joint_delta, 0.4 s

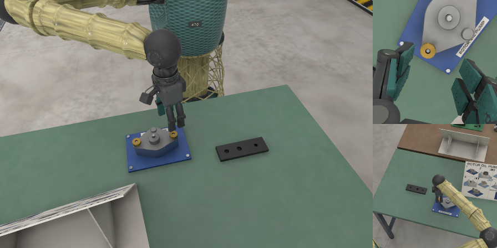R joints 109 43 77 108 102 85 130, 714 -143 142, 2 0 -100, -92 -38 -2, 63. Torso joints 531. Camera 1170 -133 664, -63 5 -78, 11 99 -2

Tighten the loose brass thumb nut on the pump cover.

R541522540538547556368549
